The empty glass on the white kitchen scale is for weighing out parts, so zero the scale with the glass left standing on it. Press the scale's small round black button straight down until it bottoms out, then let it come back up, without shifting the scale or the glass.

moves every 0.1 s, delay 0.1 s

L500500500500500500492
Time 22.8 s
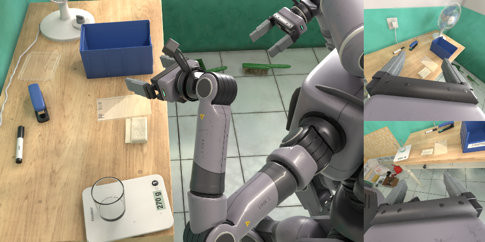C547 R555703506422547459462515591094e636734552 L477664430434538565570499572094e511696346

L497504501500498499500
L491511502499494498476
L486521503499490496500
L483530503499486493461
L484536502499483492500
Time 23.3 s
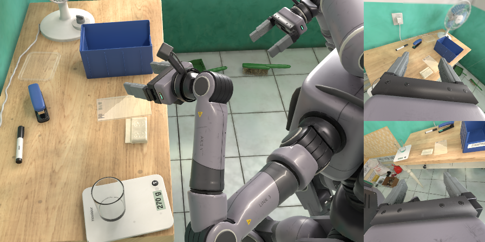C547 R555703506422547460462515591094e636734552 L471672432428544554559496581055e512693345

L489539501498483493484
L495540499498483493500
L500541498498483492484
L506540497499483492500
L510540495499482492486
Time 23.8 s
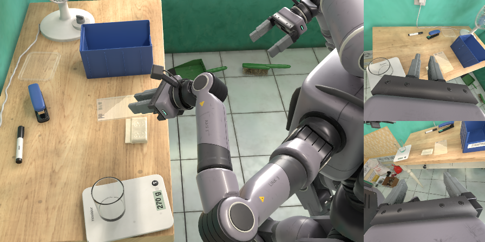C547 R555703506422547460462515591094e636734552 L470694431421555528529493596023e518671344

L513539493499482492500
L515538493498483492492
L517538491498483492500
L518537490499482492500
L519536489499482492500
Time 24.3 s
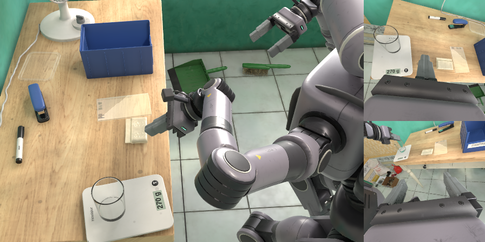C547 R555703506422547460462515591094e636734552 L478715426425567500495494600000e515655358

L520535488499483492500e487492530
L519532488499484493500e487498526
L516528489499486494500
L512522491499489495500
L508516493499492496500
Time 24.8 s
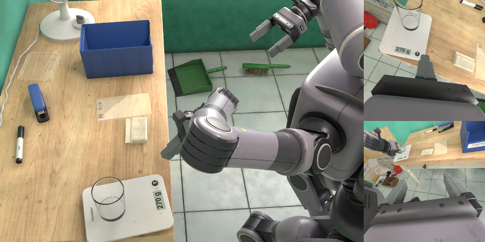C547 R555703506422547460462515591094e636734552 L487731420436574479468499595000e508653371

L505510496500495498500
L502504498500498499500
hold
hold
L499500500
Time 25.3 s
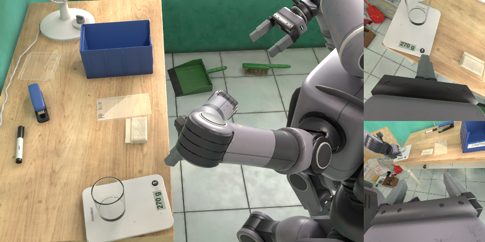C547 R555703506422547460462515591094e636734552 L488733419439576476463500593000e507653373

L492503496
L484506492
L477511488
L475515487
L481517490
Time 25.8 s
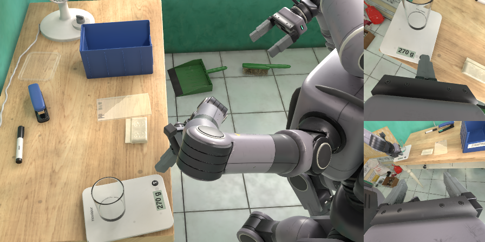C547 R555703506422547459462515591094e636734552 L479738414439576476463500593000e507659366

L489517494
L495515497
L498512499
L500510500
L500509501
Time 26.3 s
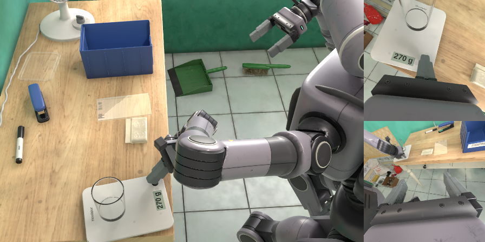C547 R555703506422547460462515591094e636734552 L476745413439576476463500593000e505662367

hold
hold
hold
L500494500
L500485500501500499540e507498488
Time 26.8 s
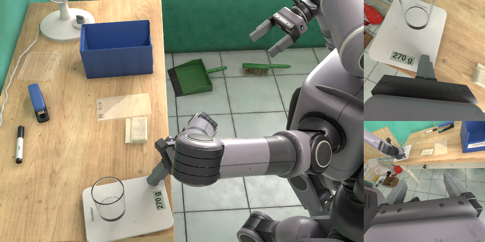C547 R555703506422547459462516591094e636734552 L476746413439575476463500593000e505662368

L501479500500500500540e508496487
L503476501500501500540
L507472503500500500540
L512468505500500500540
L516468506500500500540
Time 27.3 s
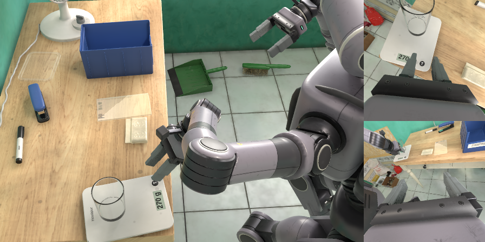C547 R555703506422547459462516591094e636734552 L479731414439576476464500593058e510657362

L518471507500500500536
L517478506
L513486505
L507493503
hold
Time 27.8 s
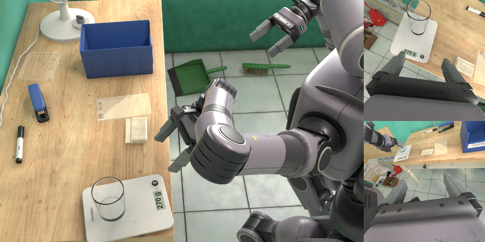C547 R555703506422547459462515591094e636734552 L487721417439576477464500593094e514651364

hold
hold
hold
hold
hold
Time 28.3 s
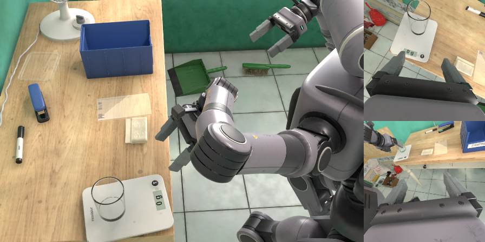C547 R555703506422547459462515591094e636734552 L487721417439576476464500593094e514651364

hold
hold
hold
hold
hold
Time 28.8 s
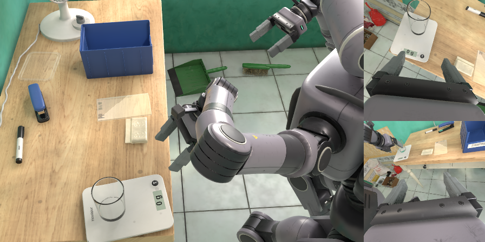C547 R555703506422547459462515591094e636734552 L487721417439576476464500593094e514651364

done
